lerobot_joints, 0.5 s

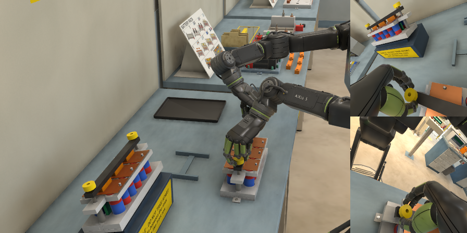R joints 85 -9 -83 46 119 -98 -96, 434 115 128, -1 1 -100, -90 43 1, 25, tips 16 26 125, 24 66 126, 6 66 126, -10 40 66, -21 39 59. L joints 85 73 -87 116 51 -82 81, 476 380 128, 0 -1 -100, -82 -57 0, 25, tips 15 -27 124, 24 -66 126, 7 -67 126, -10 -40 66, -21 -39 59. Torso joints 430. Base. Camera 460 1640 822, 14 -90 -40, -99 -14 -4
{"right_j1.pos": 85.3, "right_j2.pos": -9.2, "right_j3.pos": -82.9, "right_j4.pos": 46.4, "right_j5.pos": 118.5, "right_j6.pos": -97.5, "right_j7.pos": -96.4, "right_grip.pos": 26, "right_thumb_x.pos": 15.7, "right_thumb_y.pos": 26.3, "right_thumb_z.pos": 124.8, "right_index_x.pos": 23.8, "right_index_y.pos": 66.4, "right_index_z.pos": 125.5, "right_middle_x.pos": 6.3, "right_middle_y.pos": 66.3, "right_middle_z.pos": 125.5, "right_ring_x.pos": -9.6, "right_ring_y.pos": 40.0, "right_ring_z.pos": 65.8, "right_little_x.pos": -21.4, "right_little_y.pos": 39.2, "right_little_z.pos": 59.5, "left_j1.pos": 85.5, "left_j2.pos": 73.2, "left_j3.pos": -87.3, "left_j4.pos": 116.4, "left_j5.pos": 51.5, "left_j6.pos": -81.7, "left_j7.pos": 81.1, "left_grip.pos": 26, "left_thumb_x.pos": 14.8, "left_thumb_y.pos": -26.7, "left_thumb_z.pos": 124.5, "left_index_x.pos": 23.7, "left_index_y.pos": -66.3, "left_index_z.pos": 125.8, "left_middle_x.pos": 6.5, "left_middle_y.pos": -67.1, "left_middle_z.pos": 125.5, "left_ring_x.pos": -9.8, "left_ring_y.pos": -40.0, "left_ring_z.pos": 65.9, "left_little_x.pos": -21.0, "left_little_y.pos": -39.4, "left_little_z.pos": 59.3, "t1.pos": 429.6, "forward.pos": 0.0, "left.pos": 0.0, "turn_left.pos": 0.0}

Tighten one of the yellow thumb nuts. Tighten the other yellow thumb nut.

{"right_j1.pos": 86.5, "right_j2.pos": 3.8, "right_j3.pos": -85.9, "right_j4.pos": 68.4, "right_j5.pos": 117.9, "right_j6.pos": -74.3, "right_j7.pos": -63.8, "right_grip.pos": 6, "right_thumb_x.pos": 18.6, "right_thumb_y.pos": 59.1, "right_thumb_z.pos": 111.3, "right_index_x.pos": 21.9, "right_index_y.pos": 49.8, "right_index_z.pos": 119.9, "right_middle_x.pos": 5.4, "right_middle_y.pos": 49.7, "right_middle_z.pos": 118.0, "right_ring_x.pos": -9.6, "right_ring_y.pos": 40.0, "right_ring_z.pos": 62.8, "right_little_x.pos": -20.4, "right_little_y.pos": 39.2, "right_little_z.pos": 56.5, "left_j1.pos": 90.5, "left_j2.pos": 80.8, "left_j3.pos": -92.4, "left_j4.pos": 113.8, "left_j5.pos": 64.8, "left_j6.pos": -59.5, "left_j7.pos": 44.2, "left_grip.pos": 6, "left_thumb_x.pos": 17.7, "left_thumb_y.pos": -58.6, "left_thumb_z.pos": 112.0, "left_index_x.pos": 21.8, "left_index_y.pos": -49.4, "left_index_z.pos": 120.2, "left_middle_x.pos": 5.3, "left_middle_y.pos": -50.7, "left_middle_z.pos": 119.0, "left_ring_x.pos": -9.8, "left_ring_y.pos": -39.9, "left_ring_z.pos": 62.9, "left_little_x.pos": -20.1, "left_little_y.pos": -39.4, "left_little_z.pos": 56.0, "t1.pos": 425.3, "forward.pos": 0.0, "left.pos": 0.2, "turn_left.pos": 0.0}
